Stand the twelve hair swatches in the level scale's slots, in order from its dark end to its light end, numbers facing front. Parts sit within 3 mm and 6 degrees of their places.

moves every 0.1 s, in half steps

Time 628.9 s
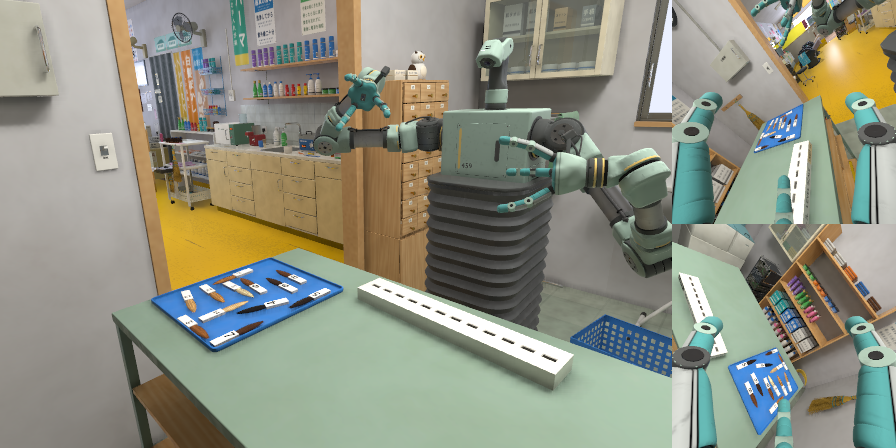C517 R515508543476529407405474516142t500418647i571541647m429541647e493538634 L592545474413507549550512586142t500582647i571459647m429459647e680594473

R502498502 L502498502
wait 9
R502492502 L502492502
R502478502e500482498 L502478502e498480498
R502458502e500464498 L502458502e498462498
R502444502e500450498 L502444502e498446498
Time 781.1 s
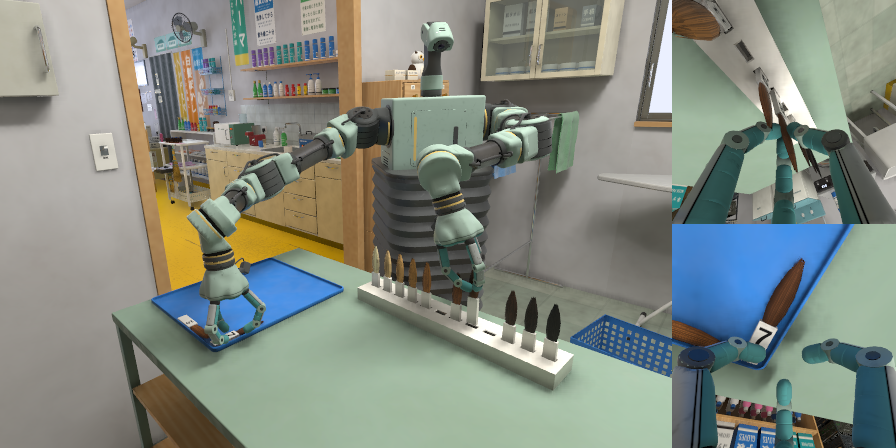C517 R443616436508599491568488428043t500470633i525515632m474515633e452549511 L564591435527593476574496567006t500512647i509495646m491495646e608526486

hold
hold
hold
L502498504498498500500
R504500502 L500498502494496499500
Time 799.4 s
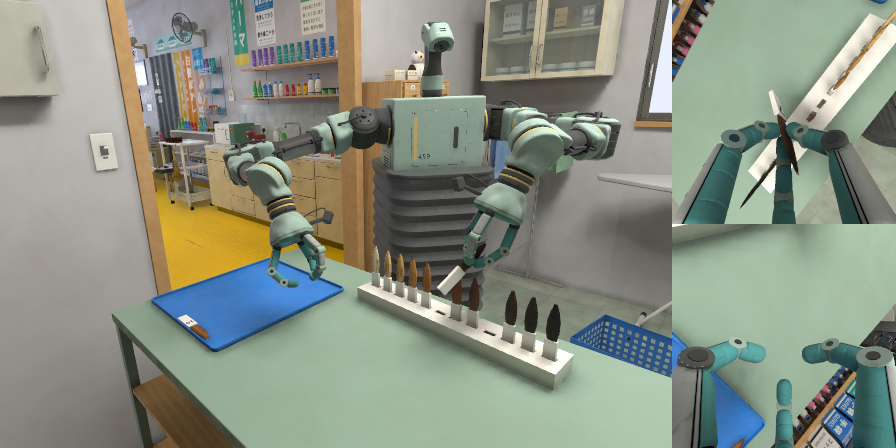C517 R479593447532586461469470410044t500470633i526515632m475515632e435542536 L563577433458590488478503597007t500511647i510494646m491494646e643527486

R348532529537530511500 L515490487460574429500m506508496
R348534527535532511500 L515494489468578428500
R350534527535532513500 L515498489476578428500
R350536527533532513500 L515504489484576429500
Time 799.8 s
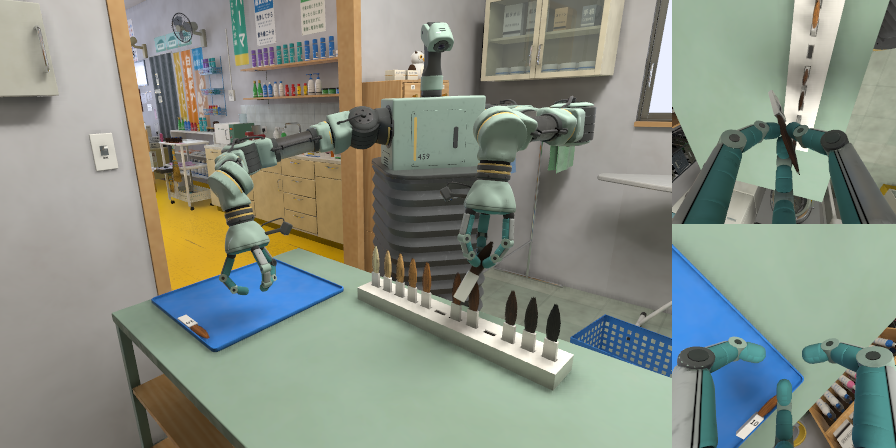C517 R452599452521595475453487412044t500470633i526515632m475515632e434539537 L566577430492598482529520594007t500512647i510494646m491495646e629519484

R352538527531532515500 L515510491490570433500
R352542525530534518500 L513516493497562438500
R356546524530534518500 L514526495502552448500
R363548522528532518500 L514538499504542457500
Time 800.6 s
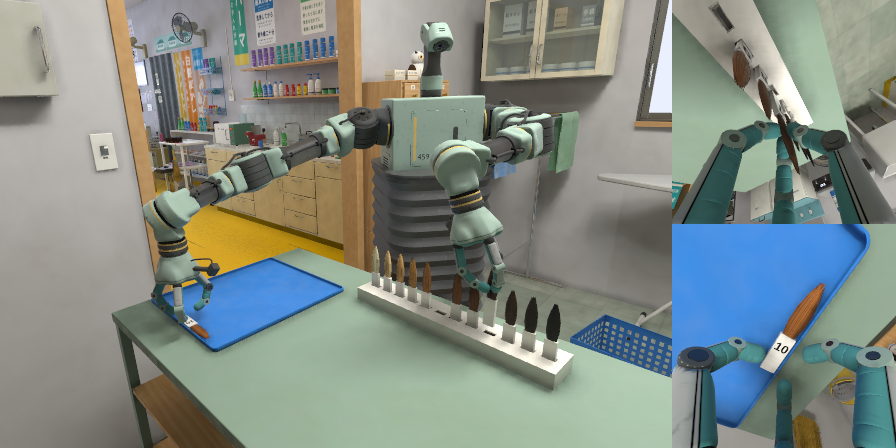C517 R410616458502600500429501430044t500470633i526515632m475515632e444546521 L570589428528593477574494567007t500512647i510494646m491495646e609525486

R491524507 L505518508t500490495i497506498m505508496
R500510504500500504500 L504508506
R502502504
hold
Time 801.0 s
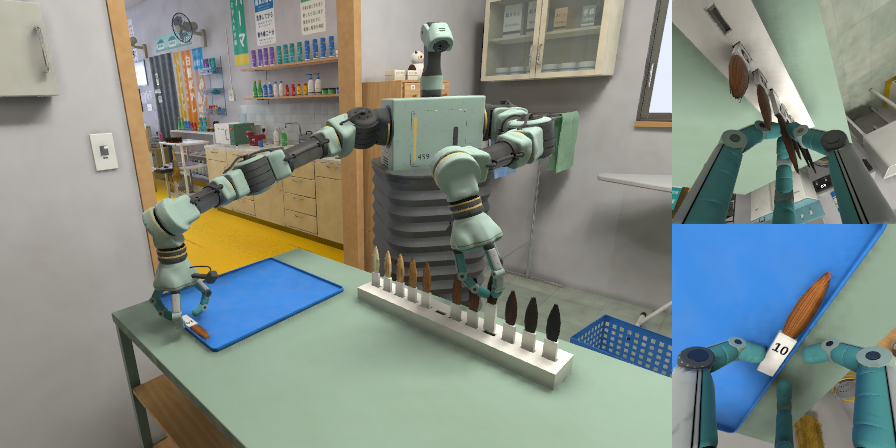C517 R409619458500600500428500430044t500470633i526515632m475515632e446547518 L570591428528593477574495567007t500512647i510494646m491495646e609527486

hold
L502496504
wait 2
R506492505
L503496506
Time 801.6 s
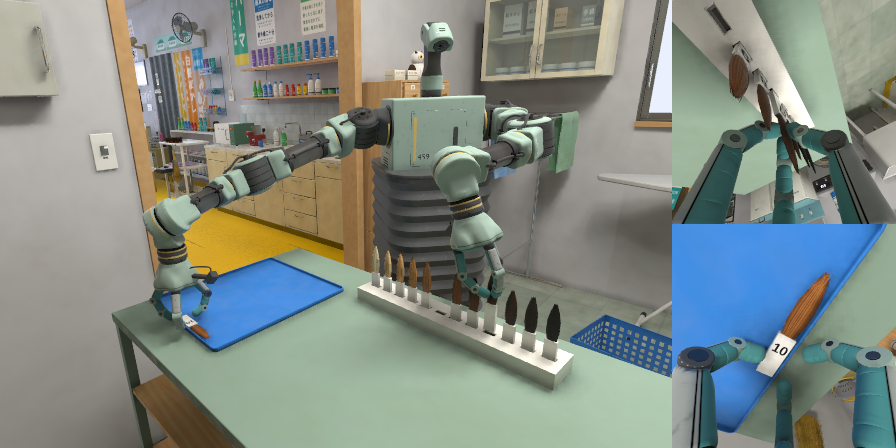C517 R409619458500600500428500430044t500470633i526515632m475515632e446547518 L570591428528593477574495567007t500512647i510494646m491495646e609527486

hold
R506496505
L502496504
R504496506
R504492506
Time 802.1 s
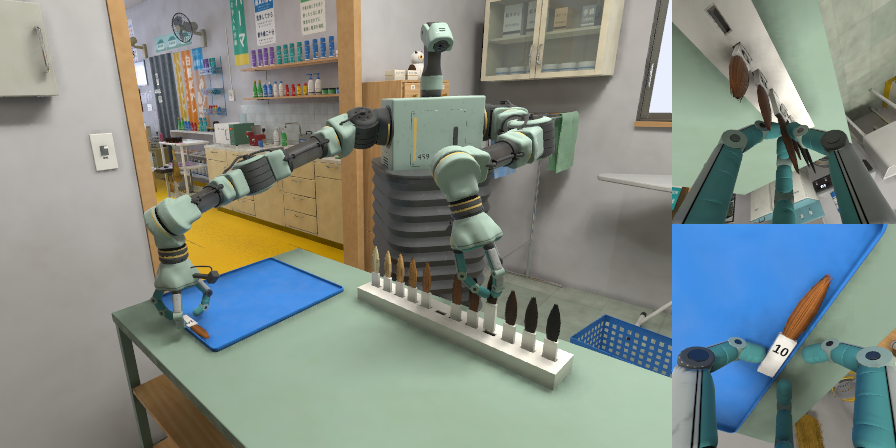C517 R409619458500600500428500430044t500470633i526515632m475515632e445547519 L570591428528593477574495568007t500512647i510494646m491495646e609527486

R503482506
R502472502498500502500
R493464493491502507500
R485464483485502513500
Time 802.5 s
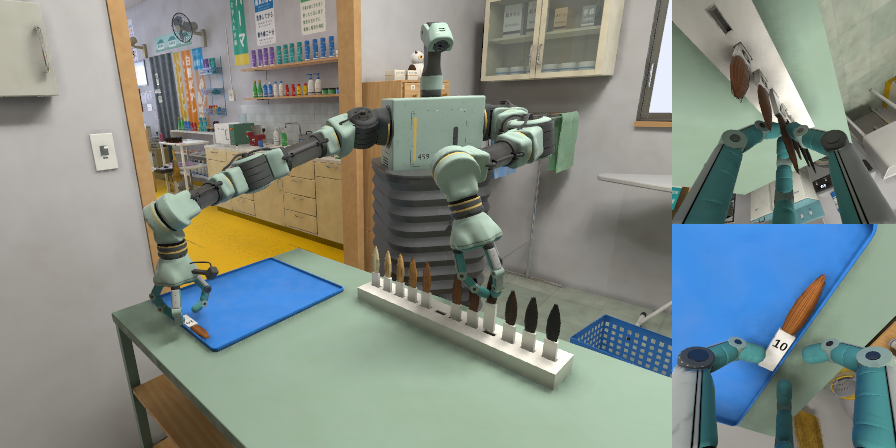C517 R409616458499600499428498430044t500470633i526515632m475515632e444546520 L570591428528593477574495568007t500512647i510494646m491495646e609527486

R481480484485502515500
R485500489489502511500
R494510495495500506500
R500510500
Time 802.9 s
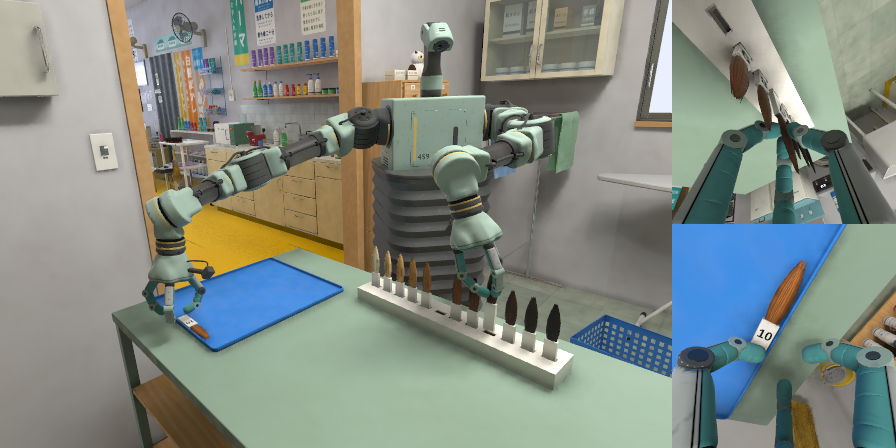C517 R405615455492599492428489432044t500470633i526515632m475515632e443545522 L570591428528593477574495568007t500512647i510494646m491495646e609527486

R502504502
R504502504
hold
hold
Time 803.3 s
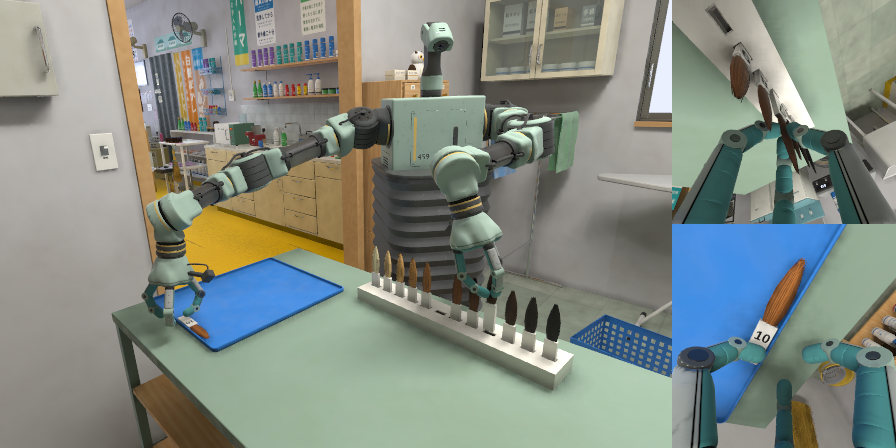C517 R405616455491599492428488431044t500470633i526515632m475515632e443546522 L570591428528593477574495567007t500512647i510494646m491495646e609527486

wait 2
R502498504 L502498502500500498500
R502500504 L502502500
R502502504498500500500 L502506500
R502502504 L502510502498500498500
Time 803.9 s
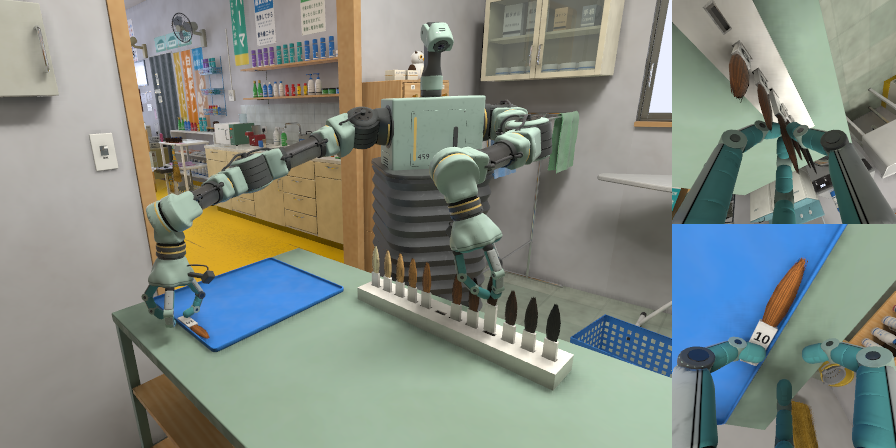C517 R405617454491599492428488431044t500470633i526515632m475515632e443546522 L570592428529593477573494568007t500512647i510494646m491495646e608527487

R504502504 L502510504
R504502504 L502510504
R504502504 L502510504t500489494m504507496
R502502504 L502512504
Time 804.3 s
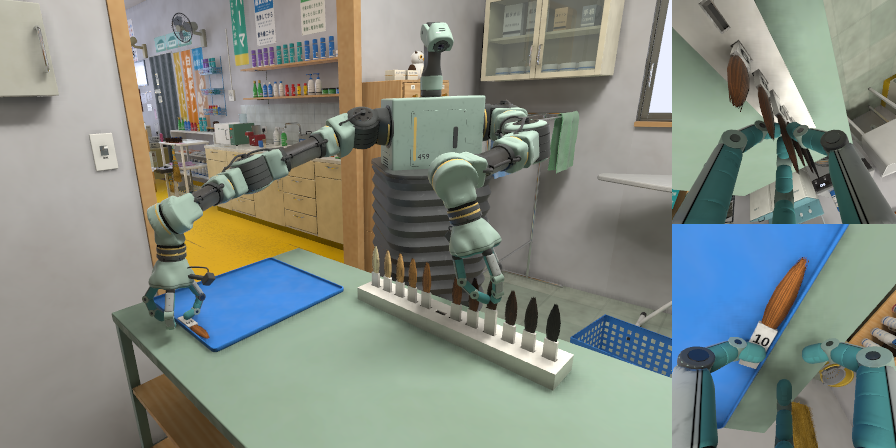C517 R405618454491599491428488431044t500470633i526515632m475515632e443547522 L570594428529593476573494568007t500511647i510494646m491495646e607529487

R502502504 L502512504
R504502504 L502512504
R504502504 L504512504
R504502504 L504510504
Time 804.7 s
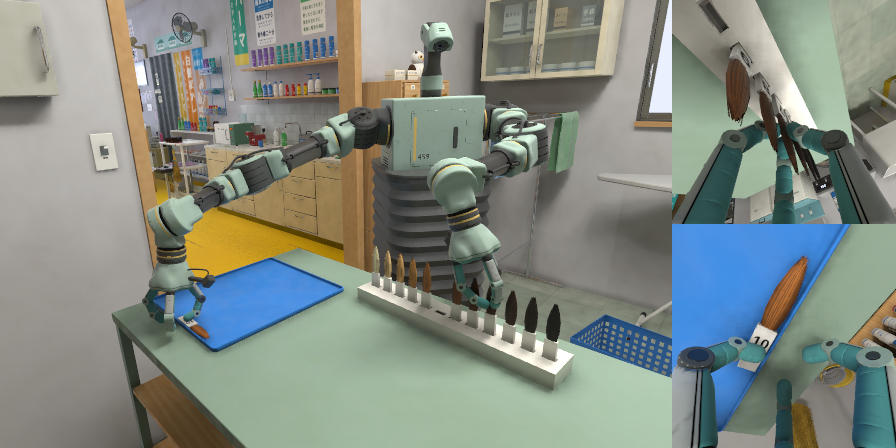C517 R405619454491599491428488432044t500470633i526515632m475515632e444547521 L570597428530593476574494568007t500511647i510494646m491495646e607531487

L504506504
hold
hold
R503498506
hold
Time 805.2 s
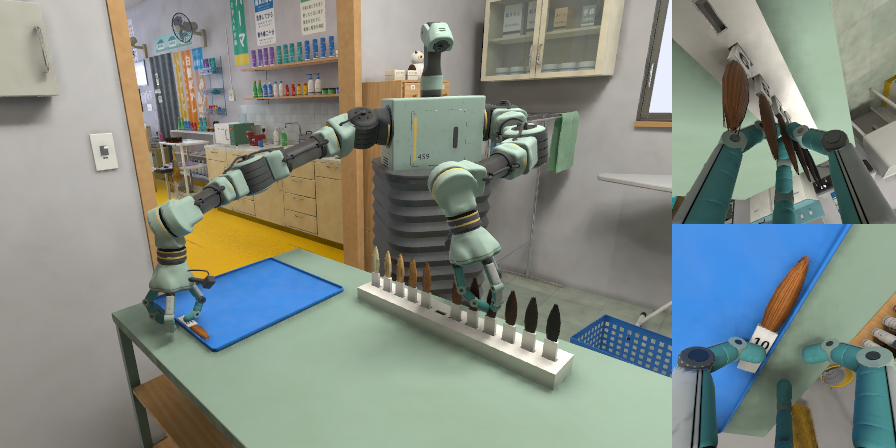C517 R405619454491599491428488432043t500470632i526515632m475515632e444548521 L570598428529593476573494568007t500511647i510494646m491495646e607531487

R504498506 Lt500492496i498505498m503506498
R507500507 Lt500497498i499502499m501502499
R513502511 Lt500501500i501500500m499500500
R520502518t500499501 Lt500502500i502499500m498499500
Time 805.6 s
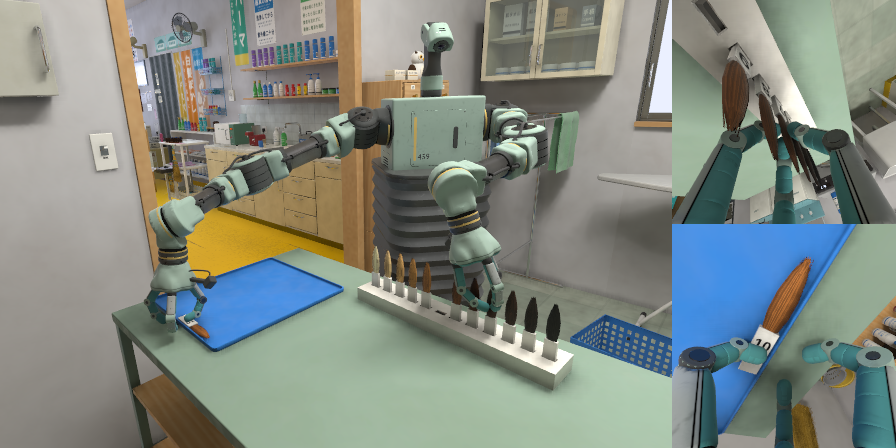C517 R406620455491599491428488431042t500472631i526515632m475515632e444548522 L570598428529593476573494568009t500513647i511494646m490494646e607531487

R526500526t500498502 Lt500503500i503498500m497498500
R529500530 Lt500503500i504498500m496498500
R529500530t500496502 L502494504t500511499i510494500m490494500
R526500526t500496502 L502484504
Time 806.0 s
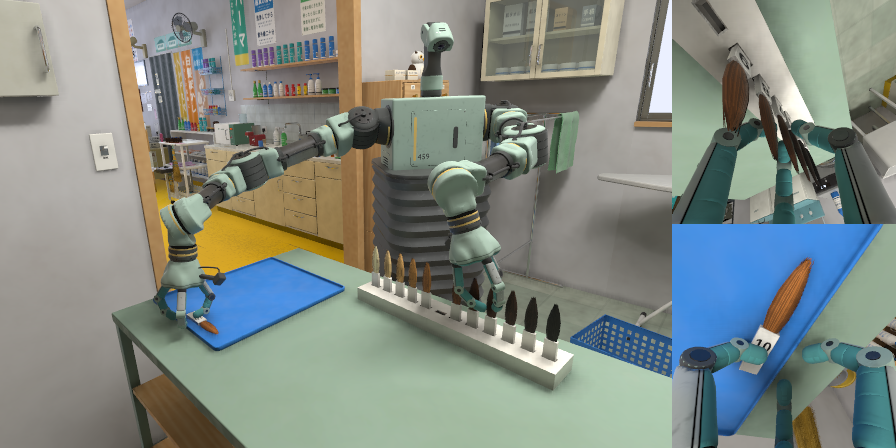C517 R410620459491599491428487432042t500472631i526515632m475515632e439547529 L570598428530593476573494568024t500521647i517490646m484491646e607531487

R522498520t500496503 L503466506500498502500i507496501
R515492515t500496503 L509438509503488508500
R513484513504500498500t500496503 L519414516507474513500e523442492
R520486518509500491500e505500494 L534402527514450523500e539430491
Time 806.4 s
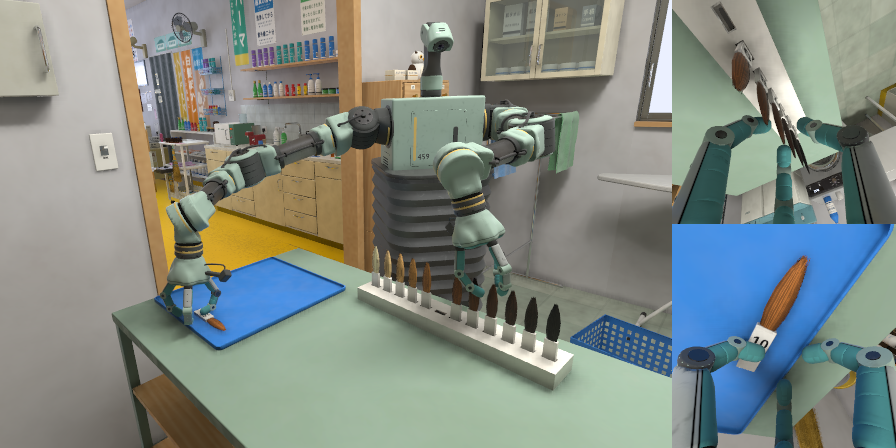C517 R412619462492599492428489431045t500468634i526515632m475515632e437545533 L572588429527594481567496574034t500525646i522487647m479488646e609526486

R526490524513500487500e507502483 L547404536519430531500
R526498524513500487500t500501499 L552420540523420532500
R520504518509498491500t500502498 L547440538524424528500
R511504511505500494500 L535462531522440518500
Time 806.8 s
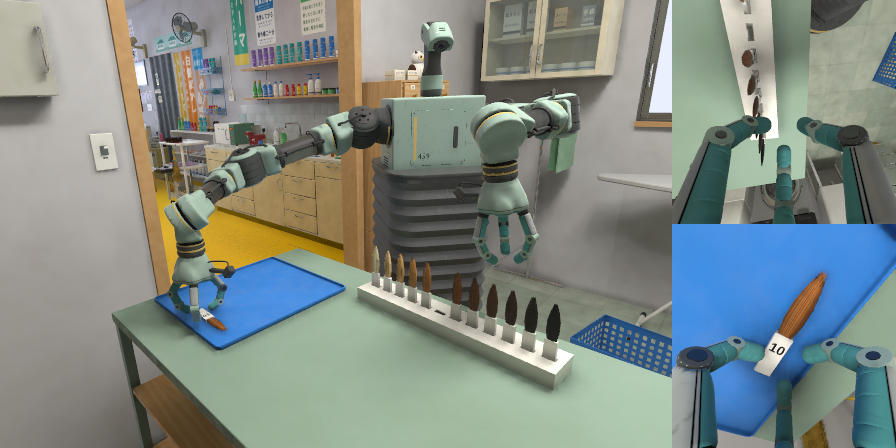C517 R416619465499600499428499431044t500469633i526515632m475515632e438545532 L579575436513599502530494595034t500525646i522487647m479488646e621515485

L524476522515460511500
R502500504t500501500 L513488513508478505500
hold
hold
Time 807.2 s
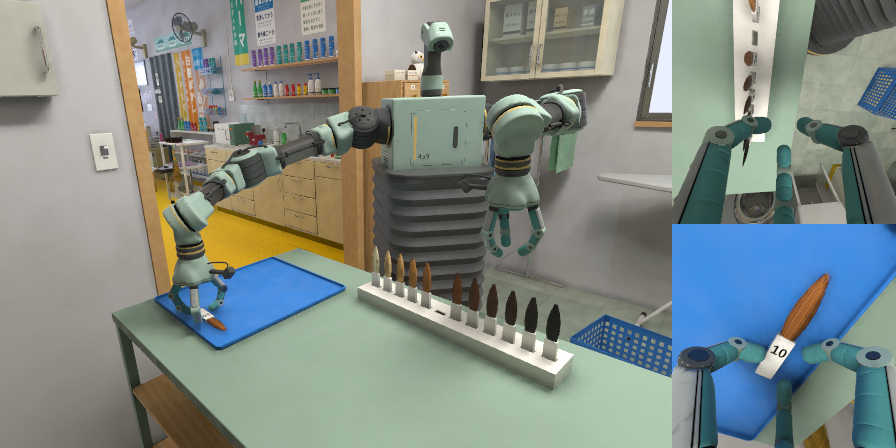C517 R416620465500600500428500431043t500470633i526515632m475515632e438545531 L581573437509599509517490598034t500525646i522487647m479488646e624513485

R502496504
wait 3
R500496502 L502500504
R500498502
hold
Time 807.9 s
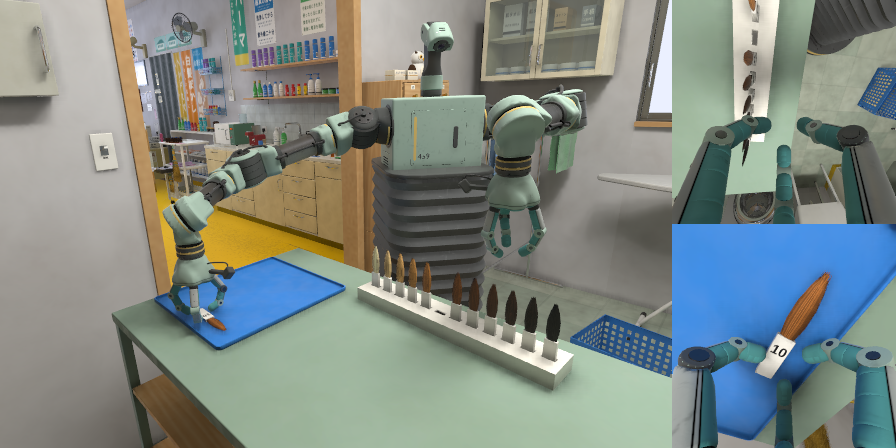C517 R416620465500600500428500431043t500470633i526515632m475515632e438545531 L581573437509599509517490598034t500525646i522487647m479488646e624513485

hold
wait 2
R502500504500500502500
R504504506
R507508507502500504500
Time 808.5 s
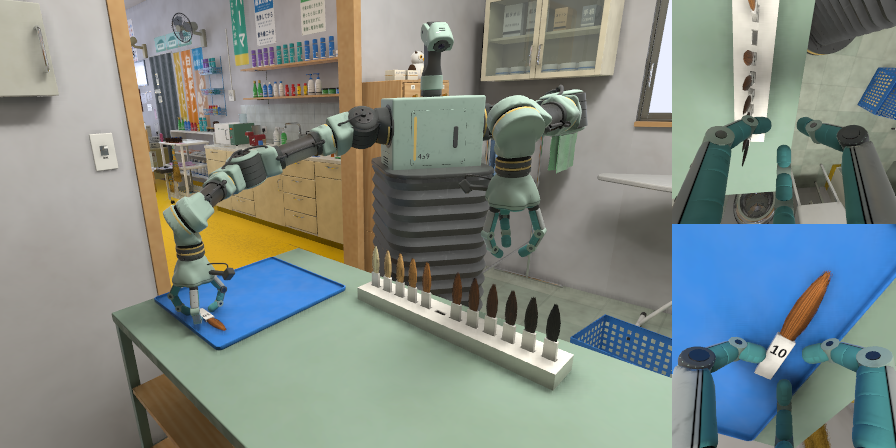C517 R416620465499600500428500431043t500470633i526515632m475515632e438546531 L581573437509599509517490598034t500525646i522487647m479488646e624513485

R507510507
hold
R504502506
hold
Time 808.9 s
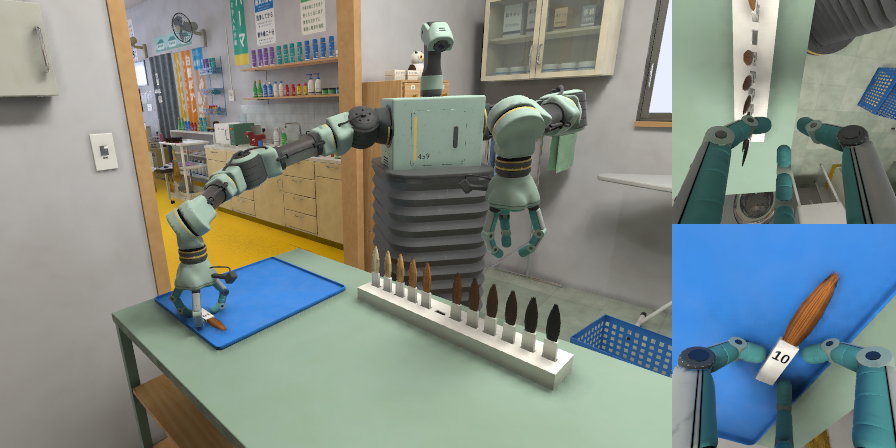C517 R417622466498600501428500431043t500470633i526515632m475515632e438546531 L581573437509599509517490598034t500525646i522487647m479488646e624513485

hold
hold
R502498504t500503500i499499501m502499501
R502500504t500506500i496498501m504497501
Rm504497500 L502496504
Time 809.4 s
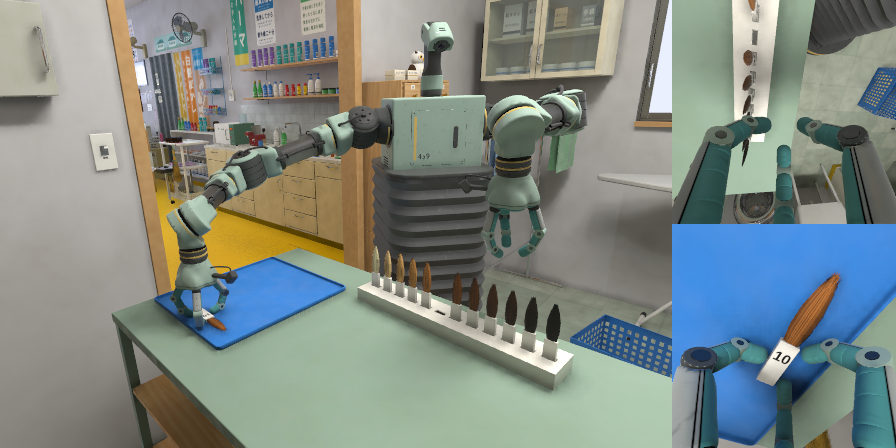C517 R417622466498600501428500431039t500473633i525514632m476514633e438546532 L581573437509599509517490598034t500525646i522487647m479488646e624513485

Rt500504500i496498500m505497500 L500494504500498500500
Rt500503500i496497500m505497500 L497492506500494502500
R500500502t500498500i496497500 L495492506498488504500
Rm499500500 L491494509499482508500
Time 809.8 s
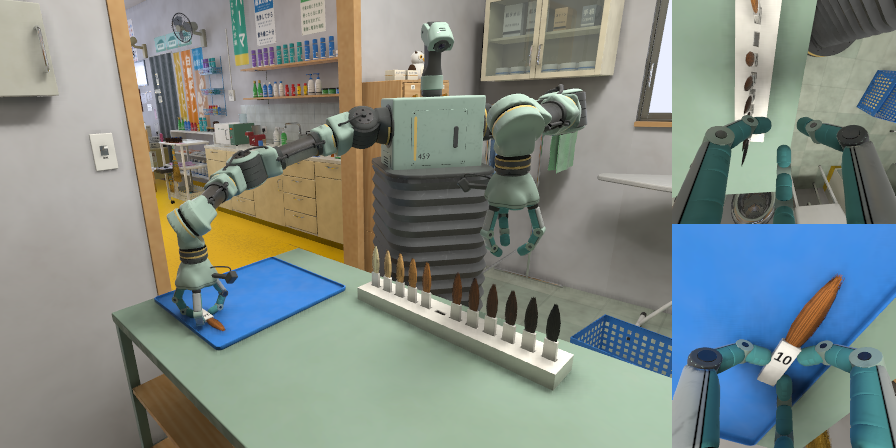C517 R417622466498600501428500431030t500476633i520512632m481511633e438546532 L580573438508599509514490599034t500525646i522487647m479488646e624513485

Ri496497500 L491494509499478508500
Ri496498500m498501500 L487494511501474510500
L485494511501472510500
R502494504t500502500i499500500m502499499 L483496512503468512500
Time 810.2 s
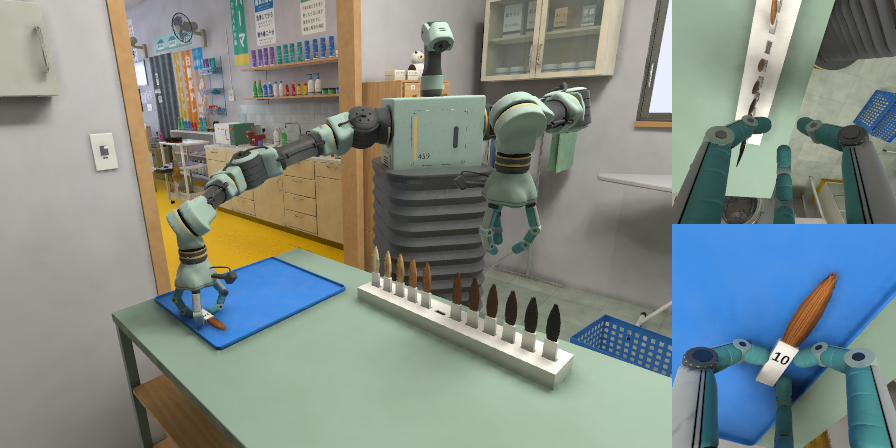C517 R417622466498600501428500431030t500474632i517510632m480512632e438546531 L578572439501600510500490600034t500525646i522487647m479488646e626512485

R504486504t500504498i498498498m506497497 L481496514503466512500
R510464503500498500500t500507497i495496496m508496496 L479496514505462514500
R522440498498496496500 L479496514505460514500
R555424491493490489500t500506498i495495497m504496498 L477496514505456516500
